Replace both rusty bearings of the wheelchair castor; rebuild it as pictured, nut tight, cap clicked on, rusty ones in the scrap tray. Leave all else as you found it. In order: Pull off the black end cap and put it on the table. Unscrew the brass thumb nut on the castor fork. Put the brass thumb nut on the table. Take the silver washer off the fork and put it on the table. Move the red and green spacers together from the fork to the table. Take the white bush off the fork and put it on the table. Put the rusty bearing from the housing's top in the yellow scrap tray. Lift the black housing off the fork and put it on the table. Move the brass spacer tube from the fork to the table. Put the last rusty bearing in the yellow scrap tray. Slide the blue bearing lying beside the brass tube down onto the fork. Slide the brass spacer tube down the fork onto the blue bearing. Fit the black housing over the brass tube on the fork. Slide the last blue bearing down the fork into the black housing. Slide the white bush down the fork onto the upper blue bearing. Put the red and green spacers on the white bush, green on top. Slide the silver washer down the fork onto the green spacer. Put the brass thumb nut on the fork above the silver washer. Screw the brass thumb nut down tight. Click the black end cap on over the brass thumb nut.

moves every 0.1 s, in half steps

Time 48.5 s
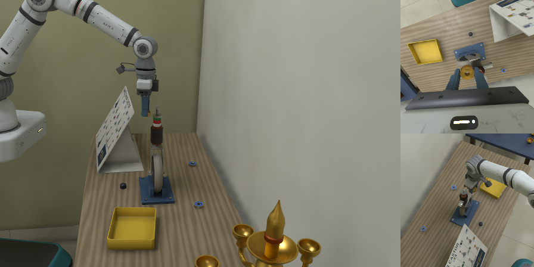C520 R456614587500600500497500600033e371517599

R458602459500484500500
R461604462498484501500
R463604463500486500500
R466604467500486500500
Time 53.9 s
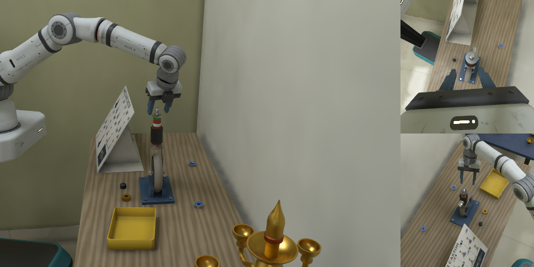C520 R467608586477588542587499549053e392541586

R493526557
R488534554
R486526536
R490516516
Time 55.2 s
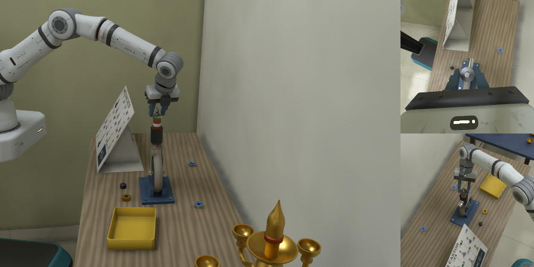C520 R465614598477587544590501544035e391537591

hold
hold
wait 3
R500486500
R500470500
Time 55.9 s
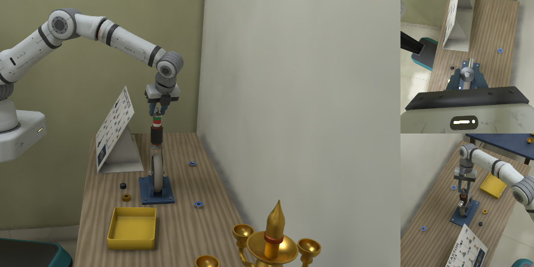C520 R465614598477587545590501544032e391537591

R500450500
R497438499
R489434497
R478440490502498499500
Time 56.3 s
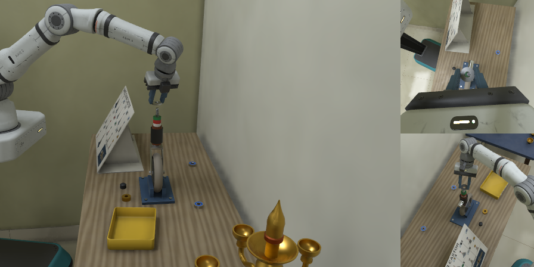C520 R465603598477587544590501544032e388534591

R461476483502496499500
R448520477500496500500
R442564475498494501500
R441588473500492500500
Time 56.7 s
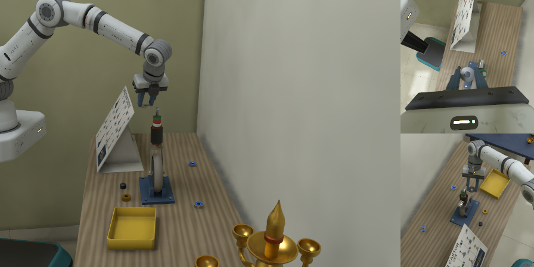C520 R454607593476587544588500548032e382528590

R443600472500488500500
R445604473500488500500
R448604475498488501500
R448606477498490501500
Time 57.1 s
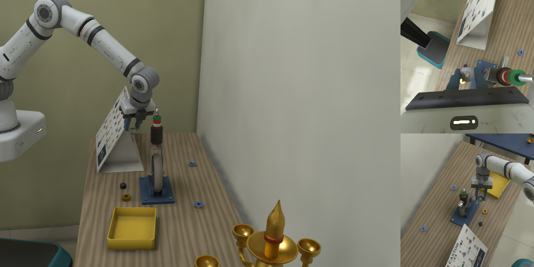C520 R443628588473587542584500555032e382529587

R451606478498490501500
R451608478500490500500
R453606477500490500500
R453606477500490500500
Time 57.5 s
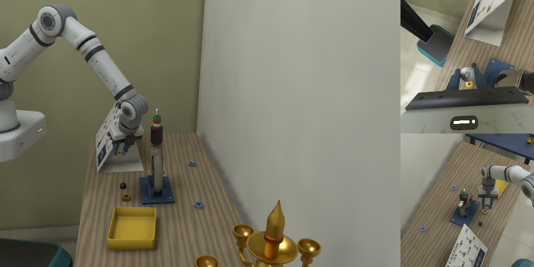C520 R434647584470586540580500560032e386534582

R453606477498490501500
R453608477498488501500
R458610480499490498500
R467610483499494498500
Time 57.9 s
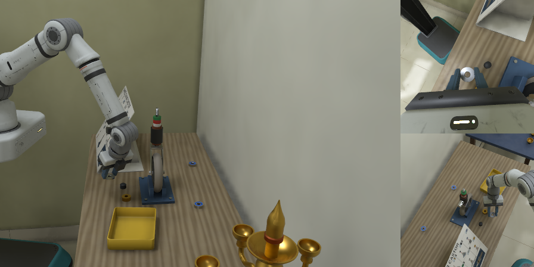C520 R424673579467587538575500566032e392544577

R478598490
R488582495
R496556499
R499532498
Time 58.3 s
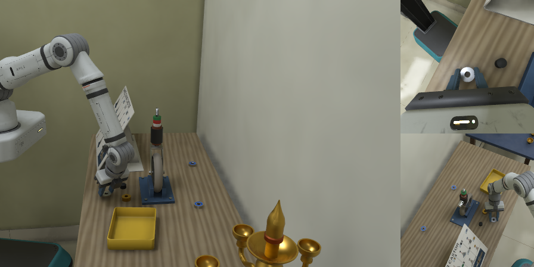C520 R421688578467587537575500566032e397555573

R502514499
R500506500500500500520
hold
hold
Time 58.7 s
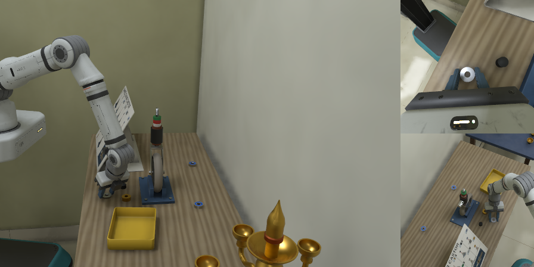C520 R421689578467587537575500566036e398557573

hold
hold
hold
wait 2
R498482501
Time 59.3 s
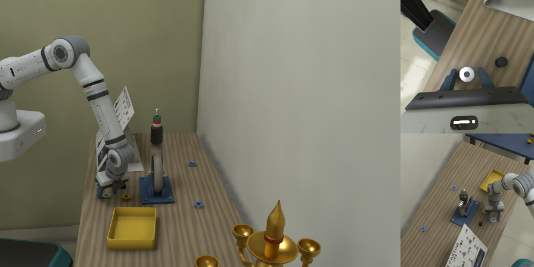C520 R422689578467587537575500566052e398557573

R500458500500500500494
R515426500
R529406499
R546398498500506500500
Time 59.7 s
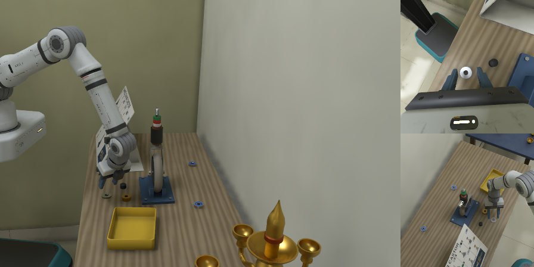C520 R424676578467587537575500566046e394548575

R556400497500510500500
R564404496500512500500
R568408497500512500500
R569408499503510501500
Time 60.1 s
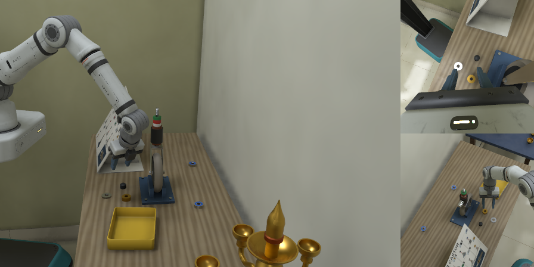C520 R437656577470587539580500560046e390542578

R569408499503510501500
R570408501500512500500
R569410505500512500500
R568408510500512500500
